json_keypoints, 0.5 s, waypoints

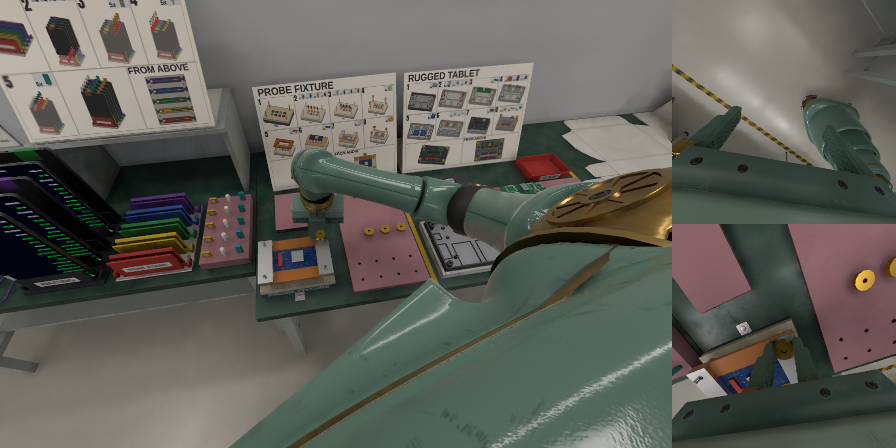R 434 -248 73, 0 0 -100, -62 -78 0, 24. L 322 470 199, 0 0 -100, 0 -100 0, 110. Base. Head -38 53. Camera 113 -45 623, 47 -37 -80, -62 -79 0
{"right": {"points": [433.7, -247.5, 193.4, 447.5, -230.8, 73.3, 420.0, -265.3, 73.5]}, "left": {"points": [321.9, 470.3, 319.0, 321.9, 405.4, 199.0, 321.8, 535.4, 199.0]}, "base": [0.0, 0.0, 0.000], "head": [-0.664, 0.933]}

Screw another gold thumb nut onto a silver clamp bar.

{"right": {"points": [433.2, -247.5, 198.5, 447.9, -224.8, 78.4, 418.6, -271.4, 78.6]}, "left": {"points": [321.7, 470.1, 318.6, 321.8, 405.2, 198.6, 321.7, 535.2, 198.6]}, "base": [0.2, 0.2, 0.001], "head": [-0.662, 0.933]}
